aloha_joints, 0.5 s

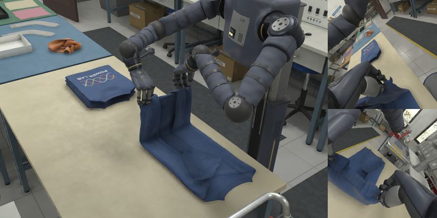R joints 62 22 -66 81 92 -75 -56, 516 -6 1017, 0 0 -100, -26 96 0, 2, tips 15 34 125, 22 52 126, 2 50 127, -13 48 122, -28 49 109. L joints 52 25 -78 128 47 -71 21, 319 -60 1016, 0 0 -100, -26 96 0, 0, tips 14 -37 125, 22 -53 126, 1 -51 125, -13 -47 122, -27 -49 109. Torso joints 823. Base. Camera 927 1193 1783, -32 -78 -54, -93 37 0
[0.914, 0.434, -1.368, 2.231, 0.812, -1.236, 0.365, 0.00, 0.014, -0.037, 0.125, 0.022, -0.053, 0.126, 0.001, -0.051, 0.125, -0.013, -0.047, 0.122, -0.027, -0.049, 0.109, 1.078, 0.386, -1.147, 1.407, 1.612, -1.316, -0.983, 0.02, 0.015, 0.034, 0.125, 0.022, 0.052, 0.126, 0.002, 0.050, 0.127, -0.013, 0.048, 0.122, -0.028, 0.049, 0.109, 0.823, 0.000, 0.000, 0.000]

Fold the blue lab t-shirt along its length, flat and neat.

[0.981, 0.562, -1.270, 2.399, 0.960, -1.302, 0.389, 0.00, 0.020, -0.079, 0.101, 0.018, -0.028, 0.114, 0.005, -0.039, 0.119, -0.013, -0.047, 0.122, -0.027, -0.049, 0.109, 1.150, 0.300, -1.141, 1.440, 1.599, -1.344, -0.836, 0.00, 0.021, 0.078, 0.101, 0.018, 0.026, 0.113, 0.005, 0.036, 0.119, -0.013, 0.047, 0.122, -0.028, 0.049, 0.109, 0.823, 0.000, 0.000, 0.000]
